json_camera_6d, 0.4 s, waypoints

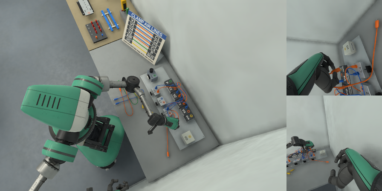R -120 462 1004, 25 -36 90, 97 9 -23, 13, tips 17 27 107, 17 67 108, 6 43 74, -10 41 66, -22 39 60. L 212 178 1262, 36 -17 92, -82 -53 23, 2, tips 18 -34 107, 18 -56 108, 7 -45 63, -10 -43 55, -22 -42 51. Base. Camera 1425, 0 -37 -93
{"right": {"position": [-0.120, 0.462, 1.004], "rotation": [-0.003, -0.931, -0.366, 0.969, 0.089, -0.232], "gripper": 0.013, "thumb": [0.017, 0.027, 0.107], "index": [0.017, 0.067, 0.108], "middle": [0.006, 0.043, 0.074], "ring": [-0.010, 0.041, 0.066], "little": [-0.022, 0.039, 0.060]}, "left": {"position": [0.212, 0.178, 1.262], "rotation": [-0.445, 0.833, 0.330, -0.819, -0.527, 0.227], "gripper": 0.002, "thumb": [0.018, -0.034, 0.107], "index": [0.018, -0.056, 0.108], "middle": [0.007, -0.045, 0.063], "ring": [-0.010, -0.043, 0.055], "little": [-0.022, -0.042, 0.051]}, "base": [0.000, 0.000, 0.000]}

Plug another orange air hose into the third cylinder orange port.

{"right": {"position": [-0.120, 0.462, 1.004], "rotation": [-0.002, -0.931, -0.365, 0.969, 0.089, -0.233], "gripper": 0.013, "thumb": [0.017, 0.026, 0.107], "index": [0.017, 0.067, 0.107], "middle": [0.006, 0.043, 0.074], "ring": [-0.010, 0.040, 0.066], "little": [-0.022, 0.039, 0.060]}, "left": {"position": [0.203, 0.121, 1.327], "rotation": [-0.357, 0.638, 0.682, -0.690, -0.672, 0.268], "gripper": 0.000, "thumb": [0.021, -0.056, 0.093], "index": [0.024, -0.036, 0.094], "middle": [0.007, -0.046, 0.062], "ring": [-0.010, -0.043, 0.054], "little": [-0.021, -0.042, 0.051]}, "base": [0.000, 0.000, 0.000]}
